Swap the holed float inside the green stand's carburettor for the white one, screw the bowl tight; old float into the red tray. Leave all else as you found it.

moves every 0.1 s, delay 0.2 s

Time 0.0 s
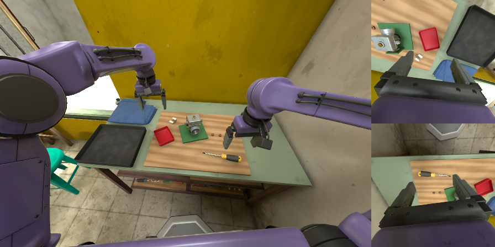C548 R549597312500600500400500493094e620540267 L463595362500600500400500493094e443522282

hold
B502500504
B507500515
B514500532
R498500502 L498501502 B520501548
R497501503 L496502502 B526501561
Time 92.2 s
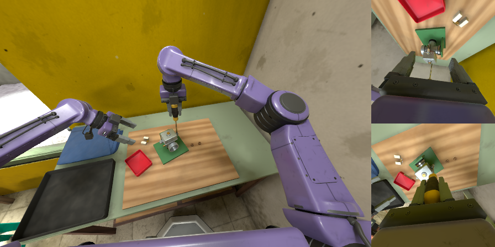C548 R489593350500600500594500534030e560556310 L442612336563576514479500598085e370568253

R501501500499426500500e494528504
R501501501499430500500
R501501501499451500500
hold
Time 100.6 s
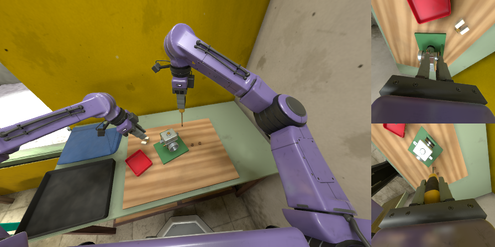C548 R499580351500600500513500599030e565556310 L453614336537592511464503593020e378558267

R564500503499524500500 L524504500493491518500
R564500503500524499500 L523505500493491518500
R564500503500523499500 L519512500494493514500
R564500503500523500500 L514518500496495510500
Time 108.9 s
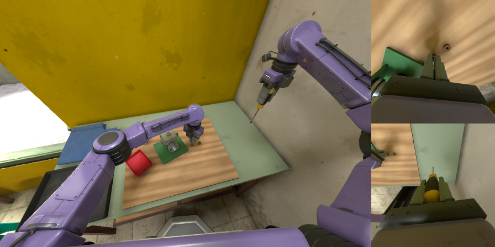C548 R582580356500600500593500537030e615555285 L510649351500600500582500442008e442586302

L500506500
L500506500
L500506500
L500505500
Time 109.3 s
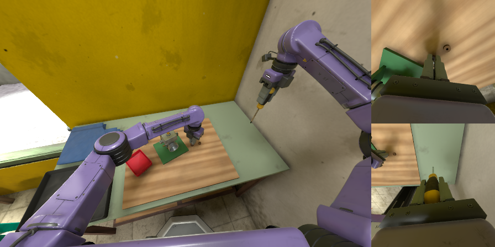C548 R582580356500600500593500537030e615555285 L511651351500600500582500442008e443587302

L500504500
L500503500
hold
hold
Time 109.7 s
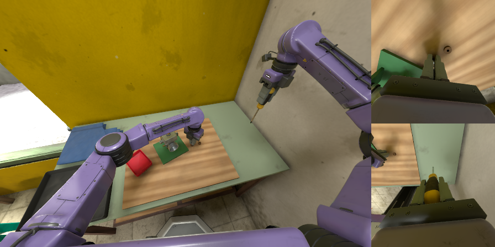C548 R582580356500600500593500537030e615555285 L511653351500600500582500442008e443588302

hold
L500500499500500500510
L500500500500500500506
L499499500
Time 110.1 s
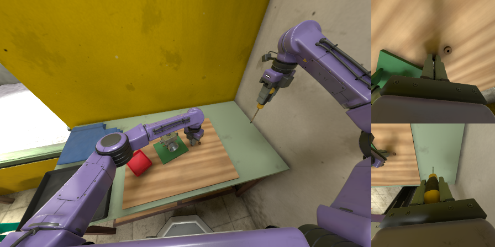C548 R582580356500600500593500537030e615555285 L511653351500600500582500442013e443588302

L499494500
L500487499
L500477500e498491502
L500470500500498500506e495488501
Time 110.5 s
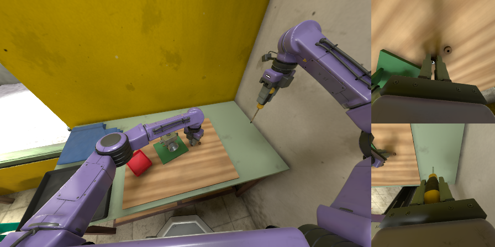C548 R582580356500600500593500537030e615555285 L510653351500600500582500442014e443588302

L498464500500493500500e496483503
L496462500500485500500e494479503
L494469499500474500500e493478503
L493478499500464500500e493483502
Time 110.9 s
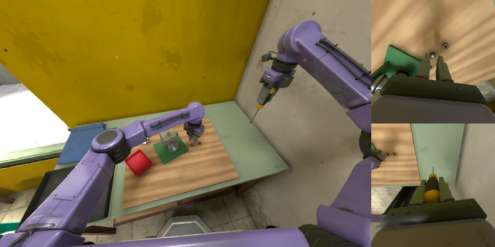C548 R582580356500600500593500537030e615555285 L510642351500600500584500446020e441582303

L492485499500458500500
L491486500500456500500
L490487500500455500500
L491486500499455500500e492483499
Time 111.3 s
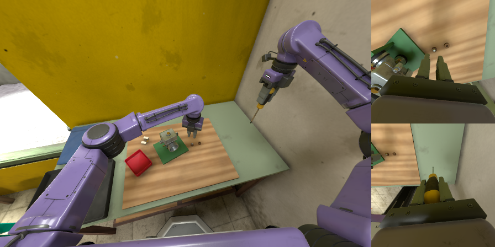C548 R582580356500600500593500537030e615555285 L508634351500600501599500486020e438575303

L491486500499455500500e493485499
L491486500500456500500
L490487500500456500500
L489488499500456500500
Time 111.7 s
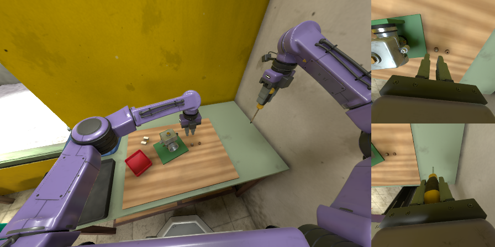C548 R582580356500600500593500537030e615555285 L505629351500600500592500540020e435569303

L488490499500456500500e491483497
L487491499500456500500e490485497
L485492500500456500500e488486496
L485492500500456499500e490485497
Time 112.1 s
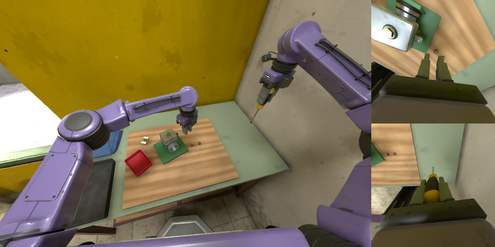C548 R582580356500600500593500537030e615555285 L501625351500600501559500581020e432562302

L485493500500456500500
L485493500499456500500
L486493500499456500500
L486494500500456500500e492484494
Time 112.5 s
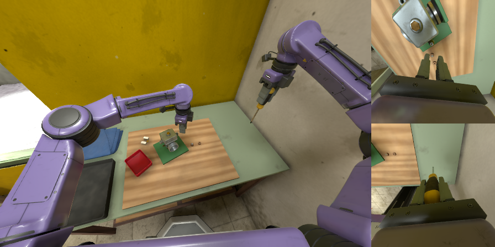C548 R582580356500600500593500537030e615555285 L496622351500600501509499600020e428556301

L488498499500460500500
L490502499500467500500
L493504500500479500500
L496503500500490500500
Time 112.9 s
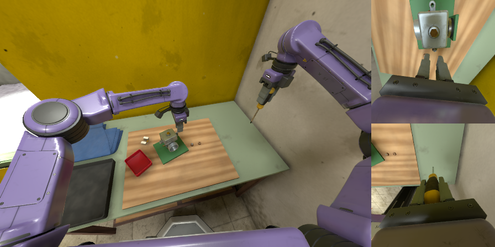C548 R582580356500600500593500537030e615555285 L491621351500600500458500591020e426551299

hold
hold
hold
L500503500
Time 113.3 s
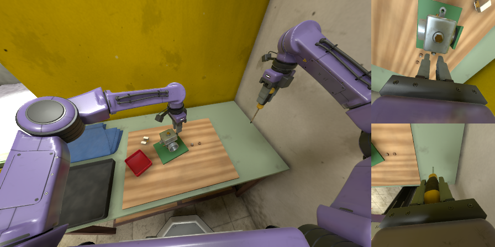C548 R582580356500600500593500537030e615555285 L490622351500600500446500584020e426551298

L500506500
L500511500
L499514500
L499514500
L500511500
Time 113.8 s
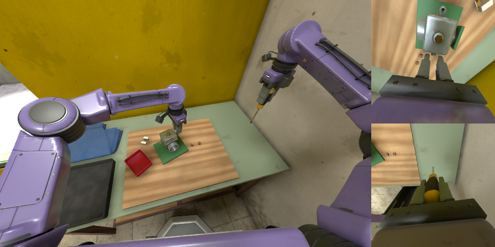C548 R582580356500600500593500537030e615555285 L490624351500600500446500584020e426551299

hold
L500502500
hold
L500500500500500500480
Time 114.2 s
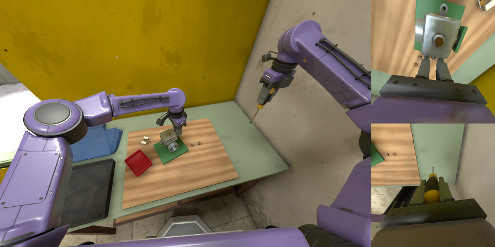C548 R582580356500600500593500537030e615555285 L490628351500600500446500584020e426553299

hold
hold
hold
hold
L500499500
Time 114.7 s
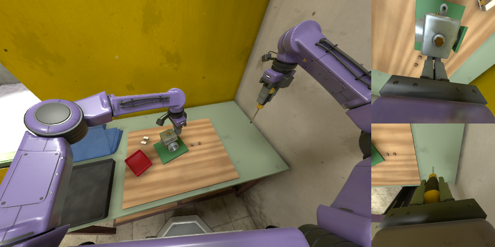C548 R582580356500600500593500537030e615555285 L490628351500600500446500584008e426553299

L500498500
hold
hold
L500499500
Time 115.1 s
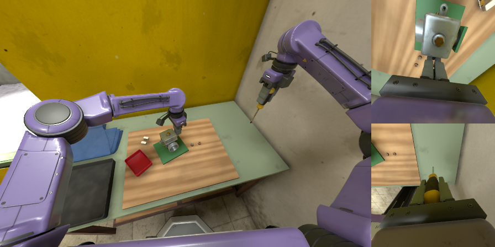C548 R582580356500600500593500537030e615555285 L490627351500600500446500584008e426553299

hold
L500499500
hold
hold
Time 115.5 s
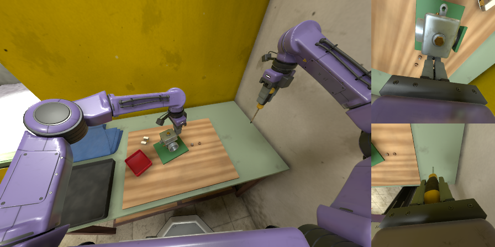C548 R582580356500600500593500537030e615555285 L490627351500600500446500584008e426553299

L500490499e498498499
L502481500e500495498
L514480500e511495500
L529489501e525500503
L543505501
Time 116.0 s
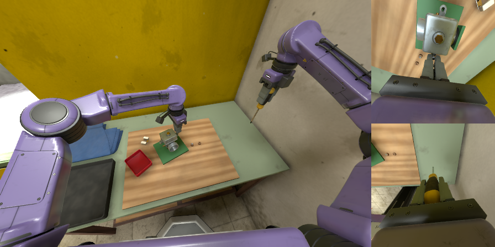C548 R582580356500600500593500537030e615555285 L491622351500600500446500584008e427551299

L550518502
L550530503
L548536503
L545540502
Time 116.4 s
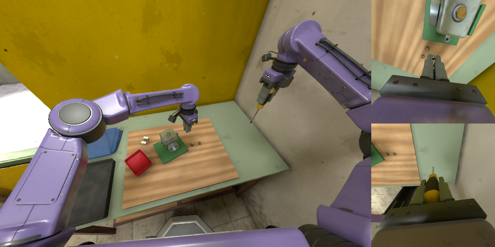C548 R582580356500600500593500537030e615555285 L507626352499600499446500584008e442556301

L541541502e544536497
L529540501
L516537501
L505526500
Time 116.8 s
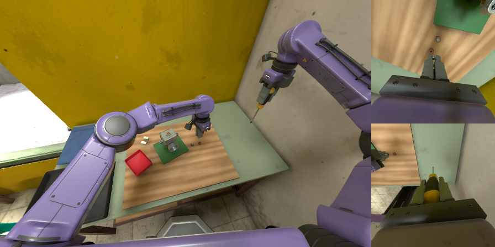C548 R582580356500600500593500537030e615555285 L521640352500600499446500584008e458567300

L500513500
hold
hold
L500500500
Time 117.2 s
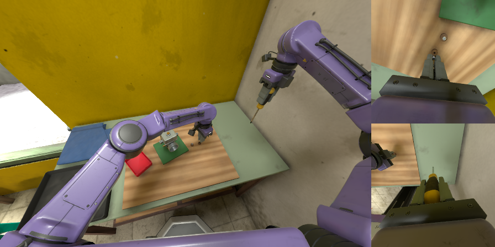C548 R582580355500600500593500537030e615555285 L523647352500600500446500584008e460571300

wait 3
L499501500
hold
L498503501
L498504501
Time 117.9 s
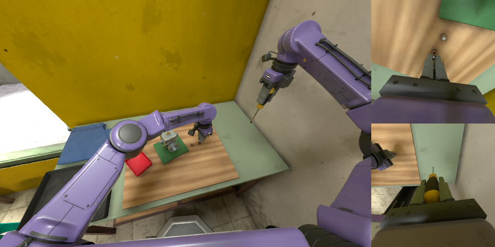C548 R582580356500600500593500537030e615555285 L522647353500600500446500584008e460571300

L498506501
L499506500
L500506500
L500505500
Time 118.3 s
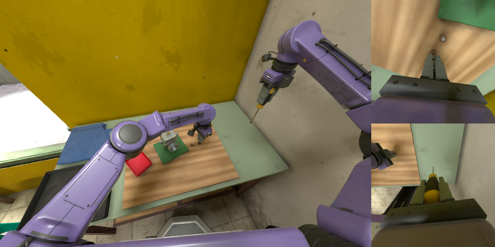C548 R582580356500600500593500537030e615555285 L522649353500600500446500584008e460572300

L500505500
L500505500
L500506500
L500506500
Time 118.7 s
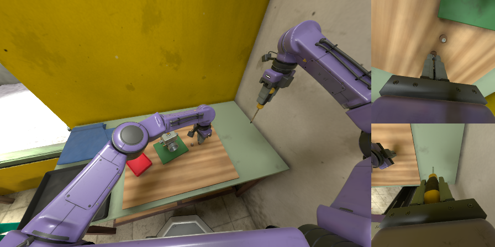C548 R582580356500600500593500537030e615555285 L522651353500600500446500584008e461574300

hold
L499503499
hold
L499501500
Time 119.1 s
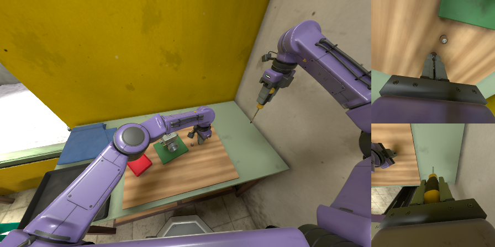C548 R582580356500600500593500537030e615555285 L522653353500600500446500584008e461575300

L500500500
hold
hold
L500500500500500500510
L500500500500500500506
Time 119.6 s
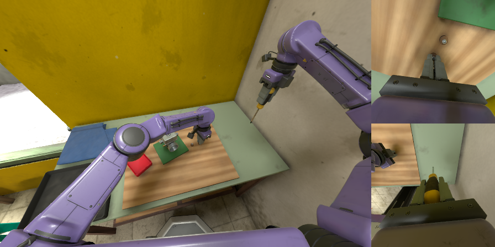C548 R582580356500600500593500537030e615555285 L522653353500600500446500584008e461575300

hold
hold
L500498500
L500494500
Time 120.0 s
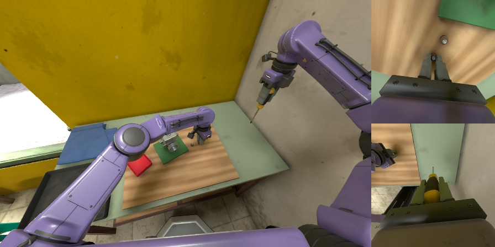C548 R582580356500600500593500537030e615555285 L522653353500600500446500584014e461575300

L500488500
L499479500
L498469499500500500540e491483502
L493458499500500500540e485476503
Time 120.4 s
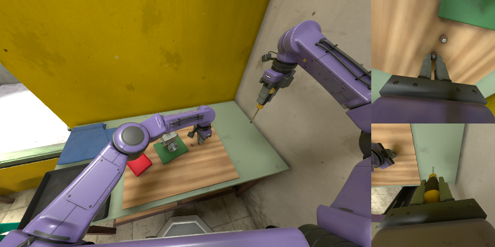C548 R582580356500600500593500537030e615555285 L522650353500600500446500584014e460573300

L486450497499500500540e476469502
L476446496499500500525e468464502
L470446494e462462499
L464451492e457465497
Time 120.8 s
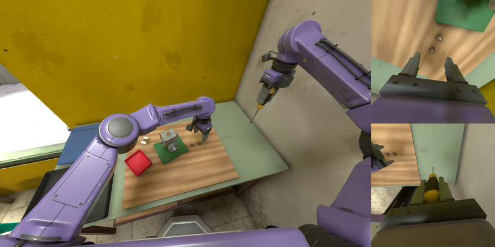C548 R582580356500600500593500537030e615555285 L518634352500600500446500584077e453562301

L459458491e455469495
L451470490e449475493
L445481488e445481491
L440490487e442487488
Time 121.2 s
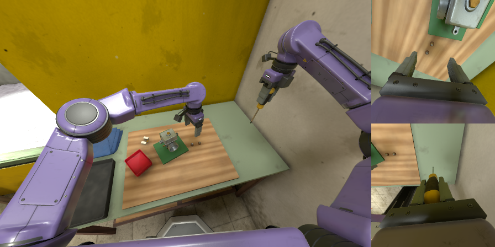C548 R582580356500600500593500537030e615555285 L504618349500600500446500584077e437551300

L440494487
L449496489
L462497492
L478499495
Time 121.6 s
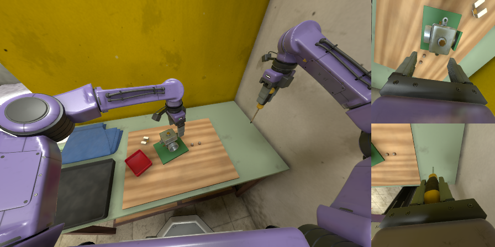C548 R582580356500600500593500537030e615555285 L484615345500600500446500584077e418547295

L489500498
R500500500 L496500500500501500500
L499500500
hold
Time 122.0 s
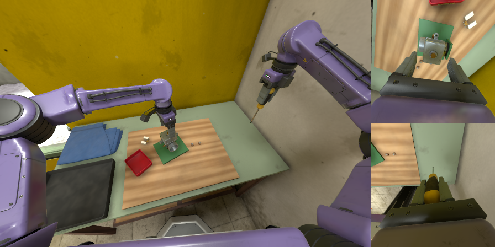C548 R582580356500600500593500537030e615555285 L479615344500600500446500584077e413546293

hold
L500510499
L500520500e500511505
L500529500e500515506
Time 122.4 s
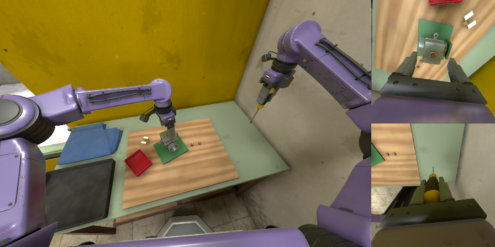C548 R582580356500600500593500537030e615555285 L479615344500600500447500585077e413546293

L500529500e500515506
L500523500
L500514499
L500507499
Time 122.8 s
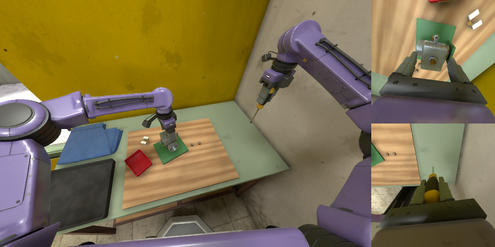C548 R582580355500600500593500537030e615555285 L479625344500600500447500585077e413551295

hold
hold
L500499501500500500460
L500499500500500500460
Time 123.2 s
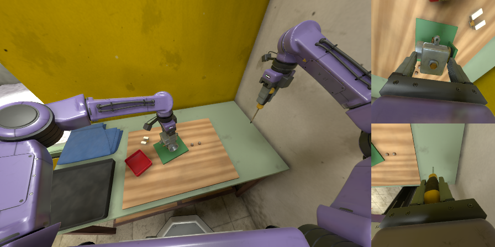C548 R582580356500600500593500537030e615555285 L479627344500600500447500585077e413552295

L500499500500500500460
L500500500500500500490
L500499500500500500490
L500498500500500500490
L500496499
L500496500
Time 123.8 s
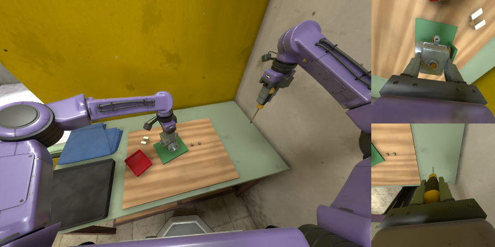C548 R582580356500600500593500537030e615555285 L479627344500600500447500585057e413551295

hold
hold
hold
L500493499
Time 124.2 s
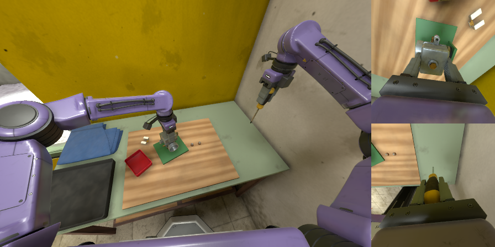C548 R582580356500600500593500537030e615555285 L479626344500600500447500585057e413551295

L500486499
L501473496
L503466490e498485493
L509472473e494483490
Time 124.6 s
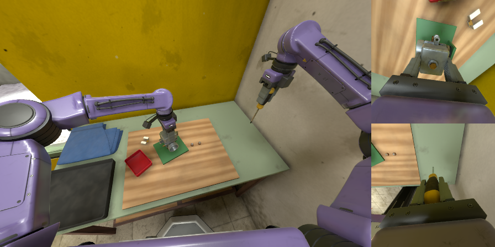C548 R582580355500600500593500537030e615555285 L479622344500600500447500585057e413549294

L514485456e494484490
L518496443e495484490
L520500439e498484491
L519506441e501487493
